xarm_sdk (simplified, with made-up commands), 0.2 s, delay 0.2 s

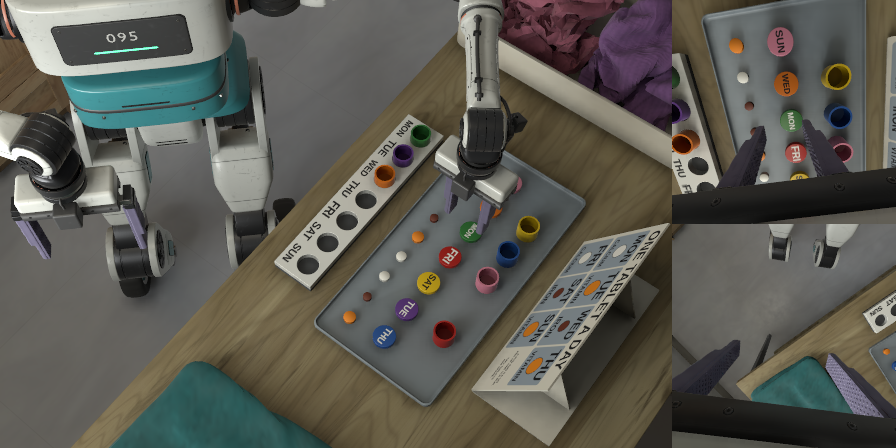R 465 -57 282, 0 0 -100, 0 100 0, 128. L 365 523 62, -1 -1 -100, 70 71 -1, 54. Base. Camera 1179 257 1562, -48 3 -88, 11 99 -3
right.set_servo_cartesian([464.8, -56.6, 282.5, -180.0, 0.1, -180.0])
right.set_gripper_position(850)
left.set_servo_cartesian([365.4, 523.4, 62.4, -179.3, 0.3, 135.4])
left.set_gripper_position(358)
base.move(0.0, 0.0, 0.0)

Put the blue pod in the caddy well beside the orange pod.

right.set_servo_cartesian([464.9, -56.7, 282.4, -180.0, 0.0, -180.0])
left.set_servo_cartesian([420.3, 582.4, 61.7, -179.9, 0.1, 135.4])
base.move(0.1, 0.1, 0.0)
